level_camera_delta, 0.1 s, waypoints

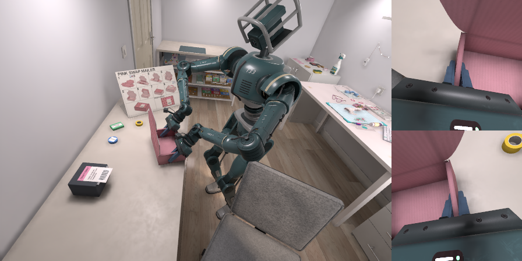R -135 705 859, -63 74 -24, -35 1 94, 9. L -64 701 661, -64 72 -28, -33 6 94, 10. Base. Camera 1551, 6 61 79, 100 -10 0

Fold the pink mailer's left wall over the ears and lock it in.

R501503498500500504497 L501519501488499496496 B500500499
